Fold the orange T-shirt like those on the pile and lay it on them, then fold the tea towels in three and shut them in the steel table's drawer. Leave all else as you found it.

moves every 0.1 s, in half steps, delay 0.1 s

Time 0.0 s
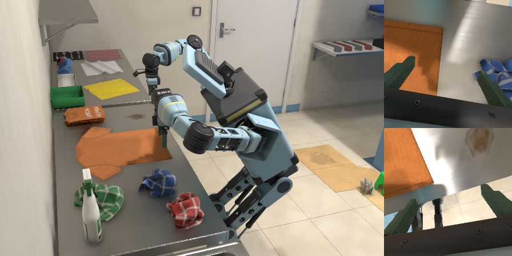C528 R455712732500600501479499598110e508651789 L475721633501600500521500402110e514678567

hold
R498484507500500503500 L499484496500500503500
R494458515499500506500 L499456486498500507500
R494434521498500507500 L498432478498500510500
R492424525498500510500 L497422474497500513500
R489416527497500513500 L494414471497500515500
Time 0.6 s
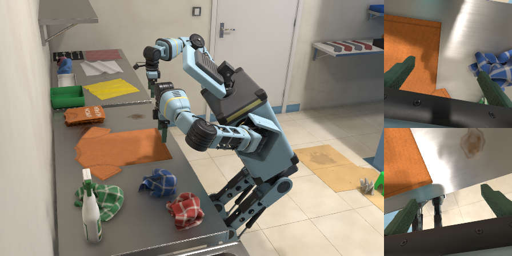C528 R453699736494600499479499598110e512649791 L475708629494600499521500402110e517673566

R487410529497500513500 L494408471497500515500e529456497
R487404531497500513500 L495402468496500517500e530452502
R488402533497500513500 L496398467496500517500e528456503
R488400533497500513500 L493396467496500517500e526460507
R487400531497500513500 L493398467496500517500e524460511
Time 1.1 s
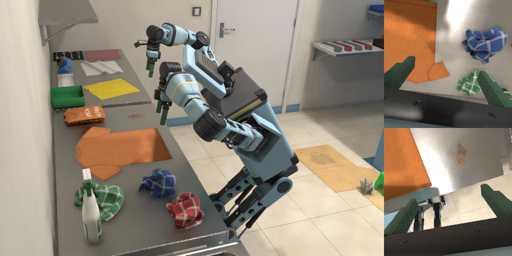C528 R450672744482598496479500598110e518646791 L473681620478598496521500402110e525661566

R485402533497500513500 L495400468496500517500e523462512
R488402533499500514500 L495400468496500517500e523460515
R488410530499500511500 L494406471497500515500
R489416527499502511500 L496412473496500514500
R489424524499502511500 L495422475496500514500e522464521
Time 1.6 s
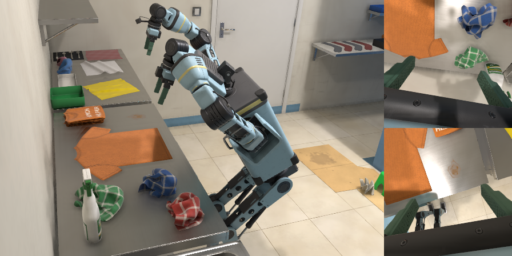C528 R447644753470595494480500598110e519640784 L471652611463593492520500402110e531651571

R491432523499500508500 L497430477497500513500e525464518
R494454518499500506500 L497452484499500508500e519476513
L498480494498500504500
hold
hold
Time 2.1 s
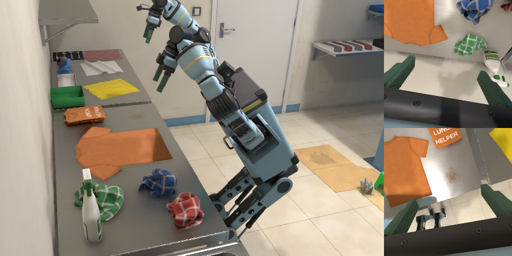C528 R445637756467594493479500598110e518637778 L471644608459591491520500402110e534646574

R501502502500498500500 L500502500
R514516507500492500500 L496508501502500496500
R524534514502482499500 L490516503502500493500
R532548520502476499500 L485522507501500492500
R536554522502474499500 L484524505502500490500
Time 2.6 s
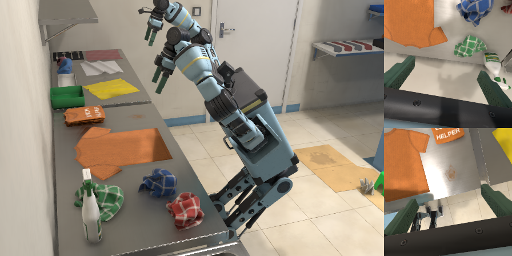C528 R451645759468594490466499594110e522642788 L469647609463593492520500402110e532647575

R542556523502472496500 L483526504503500487500
R545560523502470496500 L483526504503500487500e486502511
R544564526502468496500e527554561 L482528507501500489500e488502510
R548568530502464496500e530556558 L481528508503500487500e483506511
R550568529503464497500e532558551 L481530508503500487500e480508514
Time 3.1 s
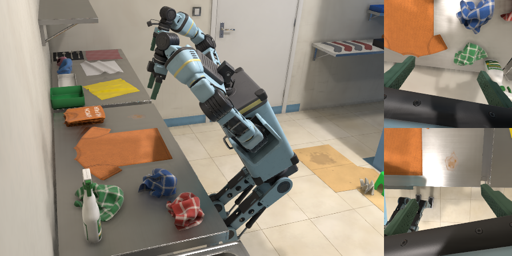C528 R462660766474595484442498582110e529656805 L464654610473596494520500402110e528648577

R551570528505464496500e535558546 L479532506503498487500e481508515
R551570528503464495500e537556542 L479530506503498487500e481506515
R550568529502466496500e536556538 L481528508503500487500e480506516
R550570529502466496500e534564535 L479530506503500487500e481508518
R547568529505466496500e525566531 L481530505503500487500e481508518
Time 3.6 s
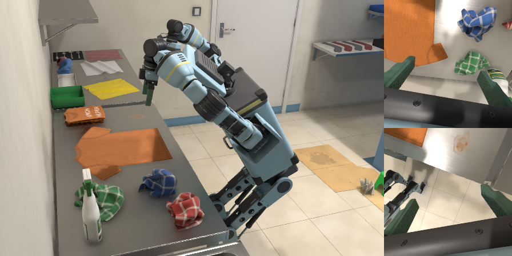C528 R477681775484597480417498556110e539673817 L458663612486599497521500402110e522650582

R539554522505472496500e513562523 L485522507504500489500e486504517
R532542517502476496500e497564518 L488520505502500490500e489502515
R528538516503480497500e500550513 L490518503502500493500
R527538517503480497500e526528510 L487516503502500493500
R531540519503478497500e555500504 L487516503501500492500
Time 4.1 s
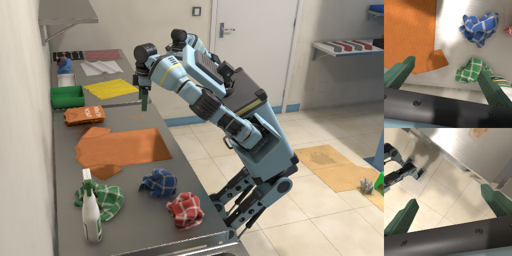C528 R485692780490597479408499538110e542688822 L455668613494600499521500402110e519652586

R533542522503478497500e572488500 L488518505501500492500e490502519
R532542520502480499500e571482496 L488518505502500493500e491500515
R527536517502484499500e559484493 L490514503501500494500e493502514
R515518509502490499500e530492496
hold
